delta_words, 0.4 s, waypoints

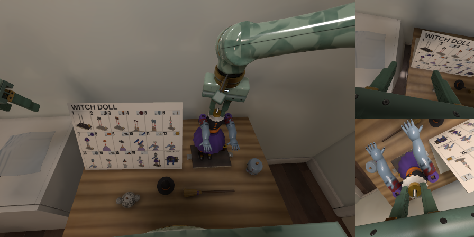R 123 370 318, 0 100 0, -98 0 20, 23. L -416 305 278, 2 94 35, 100 -1 -3, 68. Base. Head -3 52. Camera 680, 0 79 62, 100 0 0

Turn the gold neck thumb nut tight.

R away 2 cw 1 open 11 L right 0 cw 1 B500500500
